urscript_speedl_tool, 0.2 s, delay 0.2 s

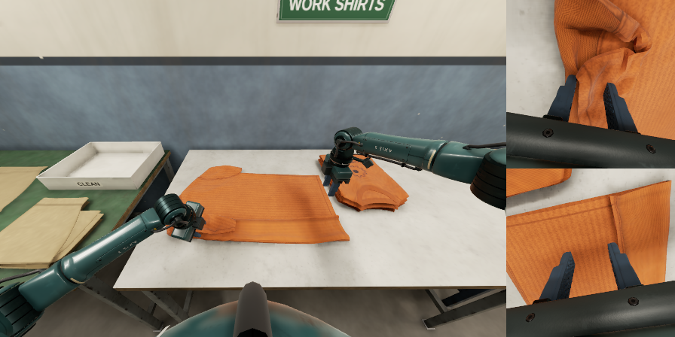R 285 449 456, 0 100 0, 1 0 -100, 43. L -190 540 344, 9 94 33, 24 -35 91, 35. Base. Head 0 38. Camera 1373, 0 61 79, 100 0 0

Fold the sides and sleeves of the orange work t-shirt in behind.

speedl(in_tool([0.000, 0.000, 0.000, 0.00, 0.00, 0.00]), a=5) # right
rq_move(155) # right
speedl(in_tool([-0.001, 0.008, 0.009, 0.47, 0.05, -0.06]), a=5) # left
rq_move(163) # left
set_base([0.000, 0.000, 0.00])
set_head([0.00, 0.00])
